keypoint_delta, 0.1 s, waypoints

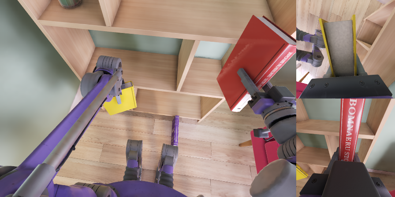R 295 347 251, 0 28 96, 100 6 -2, 32. L -146 633 308, -6 100 -2, -33 0 95, 32. Head 8 64. Camera 1269, 0 90 44, 100 0 0

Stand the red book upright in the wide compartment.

R500429509548482505484477504 L471441496513499474484499532 E500499
